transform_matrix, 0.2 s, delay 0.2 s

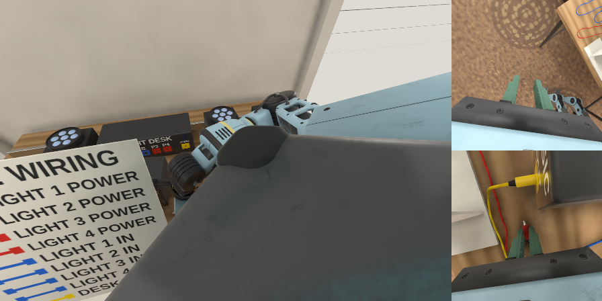R 389 -192 14, 19 18 -97, 69 -72 0, 11. L 288 570 332, 35 0 -94, -1 -100 0, 30. Base. Head -58 48. Camera 138 -66 566, 36 -57 -74, -85 -53 0
right matrix: 0.700 0.689 0.188 0.389 0.666 -0.725 0.176 -0.192 0.258 0.002 -0.966 0.014; gripper: 0.011
left matrix: 0.938 -0.006 0.346 0.288 -0.007 -1.000 0.002 0.570 0.346 -0.004 -0.938 0.332; gripper: 0.030
base: 0.000 0.000 0.000
head: -1.011 0.838

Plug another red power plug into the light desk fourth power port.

right matrix: 0.797 0.564 0.215 0.392 0.546 -0.826 0.143 -0.206 0.258 0.004 -0.966 0.052; gripper: 0.000
left matrix: 0.938 -0.006 0.345 0.288 -0.007 -1.000 0.002 0.570 0.345 -0.004 -0.938 0.331
